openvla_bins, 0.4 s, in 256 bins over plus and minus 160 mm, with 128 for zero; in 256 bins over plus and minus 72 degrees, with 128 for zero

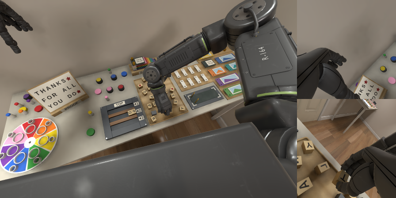R 76 48 562, 0 48 88, 49 77 -42, 22, tips 13 22 104, 20 56 105, 5 56 105, -8 34 53, -17 33 48. L -346 -168 311, 0 48 88, 22 86 -47, 81, tips 13 10 103, 18 -89 104, 3 -90 105, -11 -90 102, -24 -88 86. Base. Head -13 61. Camera 586, 0 -48 -88

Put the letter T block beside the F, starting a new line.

71 112 128 128 131 134 23 128 128 128 128 128 128 128 128 128 128 128 127 128 128 127 128 128 128 128 128 128 255 128 128 128 128 128 128 128 128 128 128 128 128 128 128 128 128 128 128 128 128
